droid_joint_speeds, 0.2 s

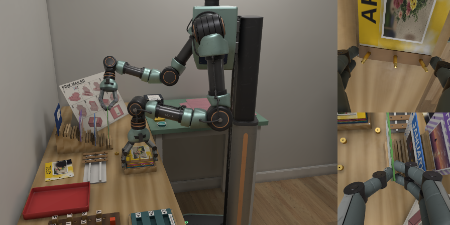R joints 28 -6 79 31 -104 -2, 550 -60 173, -3 58 -82, 97 20 10, 0, tips 0 -8 145, 12 6 146, -12 6 147. L joints -14 7 115 7 -101 25, 339 262 53, 0 -1 -100, -93 -37 0, 115, tips 0 67 145, 12 -61 147, -12 -70 147. Torso joints 824. Base. Camera 132 1413 668, 7 -94 -33, -100 -7 -1

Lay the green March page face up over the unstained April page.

[0.02, 0.00, -0.03, 0.01, -0.01, 0.01, 1.00, 0.000, 0.000, 0.000, 0.000, 0.000, 0.000, 0.000, 0.000, 0.000, 0.00, 0.00, 0.02, 0.00, -0.02, 0.00, 0.07, 0.000, 0.005, 0.000, 0.000, -0.023, 0.000, 0.000, 0.008, 0.000, 0.000, 0.000, 0.000, 0.00]
